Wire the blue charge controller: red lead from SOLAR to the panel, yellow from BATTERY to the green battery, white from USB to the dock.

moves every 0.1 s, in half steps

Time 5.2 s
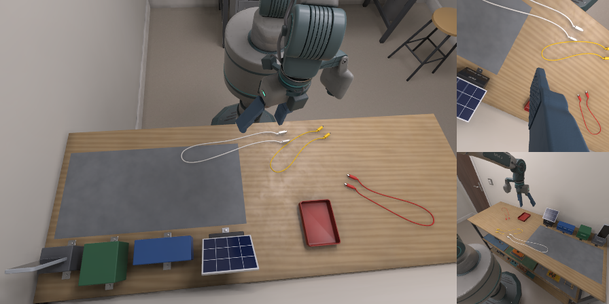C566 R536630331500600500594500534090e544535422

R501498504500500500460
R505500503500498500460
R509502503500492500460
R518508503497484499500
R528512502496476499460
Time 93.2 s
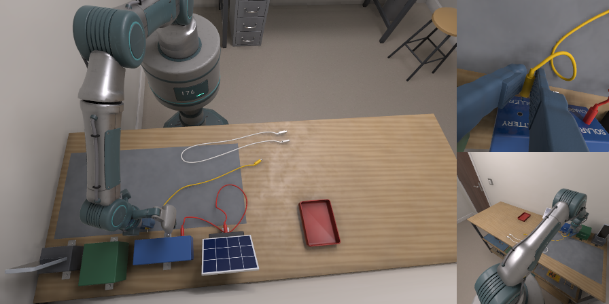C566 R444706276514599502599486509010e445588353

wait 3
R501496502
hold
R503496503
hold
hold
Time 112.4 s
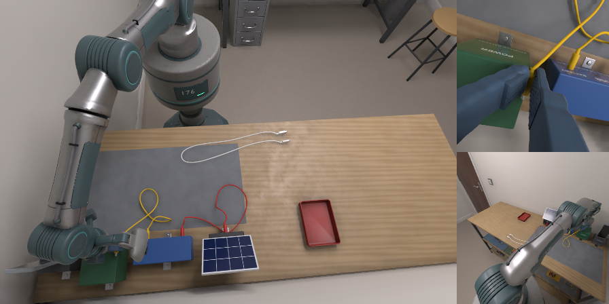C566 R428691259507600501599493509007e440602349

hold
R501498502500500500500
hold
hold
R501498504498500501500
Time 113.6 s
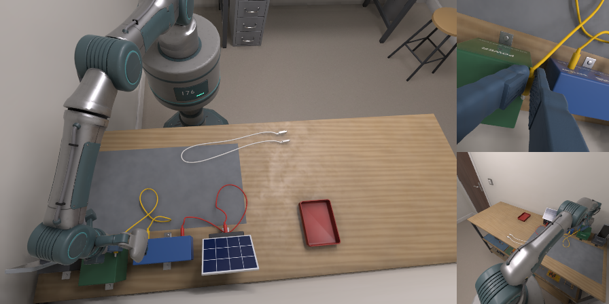C566 R428691259506600500599494509007e440601349

R504510505
R503512503
R503508503
R503510503
hold
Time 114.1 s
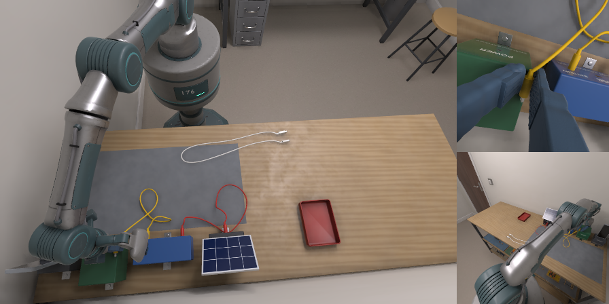C566 R428693259507600501599493508012e440602349

hold
R503510503500500500494
R503510503499500498494
R505510503501500497494
hold
hold
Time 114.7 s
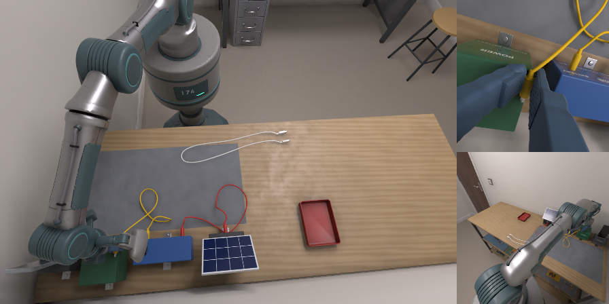C566 R428693259507600501599493508010e440603349

R506510505
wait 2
R506504505
R506496505
R504482511
R500470521
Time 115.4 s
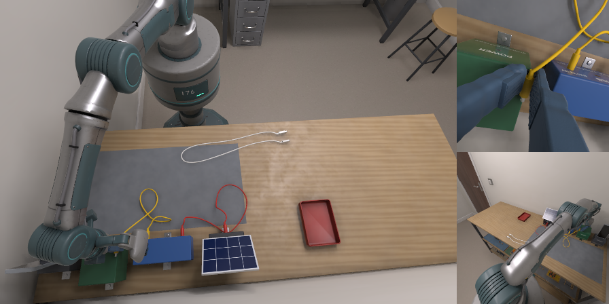C566 R428692259508600501599492508010e440601349

R489462537496498499500
R477468553495498497500
R464486560494500494500
R457508558493500492500
R458534547499500492500
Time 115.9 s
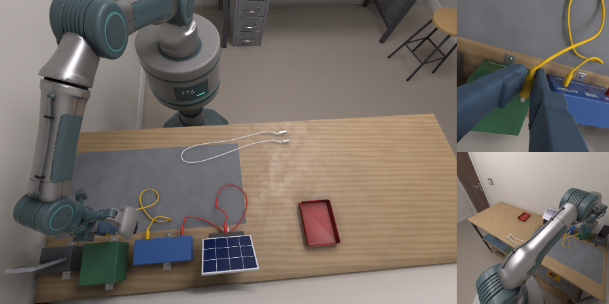C566 R421688271512599496599489509010e435584358

R465550534505500494500
R476564518508500498500
R485560507508500499500
R494548500
R498536494503500501500
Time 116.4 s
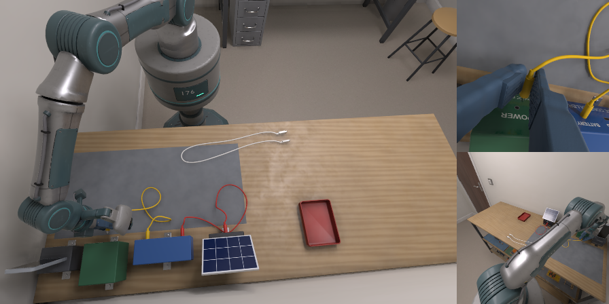C566 R415703275515599502599485509010e430593354

R500522494
R501512496
hold
R503498501
hold
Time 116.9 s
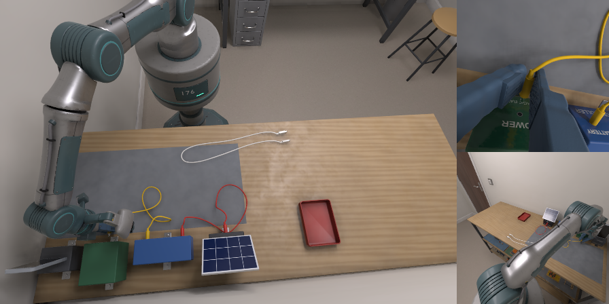C566 R415706273514599502599486509010e430597353

R501498502
hold
R502496499
R503494497
R503494495
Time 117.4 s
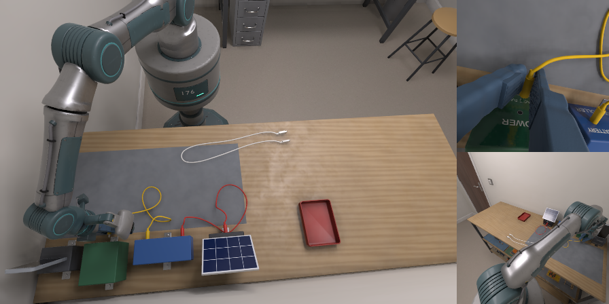C566 R415706273514599502599486509010e430598353

R503494495
R502496493
R504496492
R503496491
R501496491
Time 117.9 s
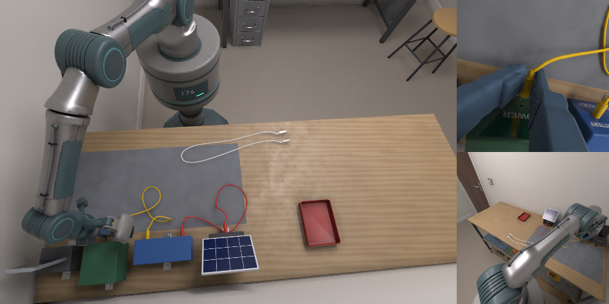C566 R415706270514599502599486509010e430601352

R502498493
R502498493
R503496491
R501496491
R500498487
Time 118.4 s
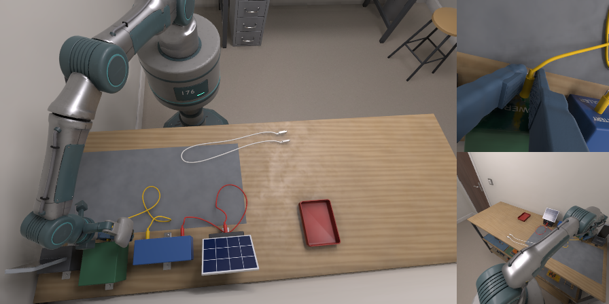C566 R416706268514599503599486509010e430605350

R501498485
R501498485
R501498483
R501498485
R501498502
